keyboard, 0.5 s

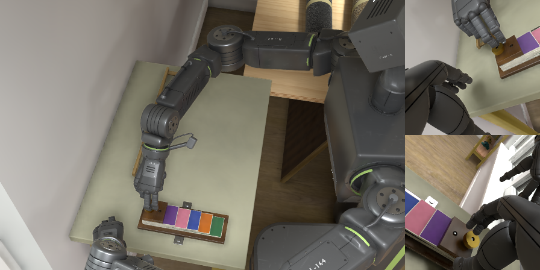R -96 1043 600, 1 100 0, -27 1 -96, 40, tips 12 13 104, 19 66 106, 5 66 105, -9 34 56, -18 33 50. L -171 1029 463, 0 100 7, 17 7 -98, 81, tips 13 10 103, 18 -89 104, 3 -90 105, -11 -90 102, -24 -88 86. Base. Camera 1117, 1 80 60, 100 -1 0

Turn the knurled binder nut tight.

R> a10 f1 s10
